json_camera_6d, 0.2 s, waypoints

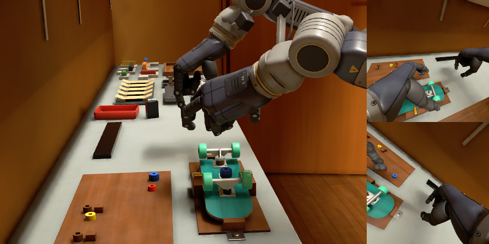R 24 -31 1042, 3 97 25, -100 4 -3, 14, tips 15 26 125, 15 67 126, 6 44 74, -10 40 66, -22 39 59. L 66 -6 881, 1 51 86, 100 -4 1, 91, tips 15 6 124, 24 -100 125, 6 -101 125, -10 -40 66, -21 -39 59. Base. Camera 331, -3 -97 -26
{"right": {"position": [0.024, -0.031, 1.042], "rotation": [0.038, 0.251, -0.967, -0.999, 0.038, -0.030], "gripper": 0.014, "thumb": [0.015, 0.026, 0.125], "index": [0.015, 0.067, 0.126], "middle": [0.006, 0.044, 0.074], "ring": [-0.010, 0.040, 0.066], "little": [-0.022, 0.039, 0.059]}, "left": {"position": [0.066, -0.006, 0.881], "rotation": [-0.036, -0.861, 0.508, 0.999, -0.038, 0.007], "gripper": 0.091, "thumb": [0.015, 0.006, 0.124], "index": [0.024, -0.100, 0.125], "middle": [0.006, -0.101, 0.125], "ring": [-0.010, -0.040, 0.066], "little": [-0.021, -0.039, 0.059]}, "base": [0.000, 0.000, 0.000]}

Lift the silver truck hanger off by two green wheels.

{"right": {"position": [0.023, -0.031, 1.041], "rotation": [0.038, 0.252, -0.967, -0.999, 0.038, -0.029], "gripper": 0.014, "thumb": [0.015, 0.026, 0.125], "index": [0.015, 0.067, 0.126], "middle": [0.006, 0.044, 0.074], "ring": [-0.010, 0.040, 0.066], "little": [-0.021, 0.040, 0.059]}, "left": {"position": [0.063, -0.002, 0.905], "rotation": [-0.038, -0.861, 0.507, 0.999, -0.038, 0.011], "gripper": 0.091, "thumb": [0.015, 0.007, 0.124], "index": [0.024, -0.100, 0.125], "middle": [0.006, -0.100, 0.125], "ring": [-0.010, -0.040, 0.066], "little": [-0.021, -0.039, 0.060]}, "base": [0.000, 0.000, 0.000]}
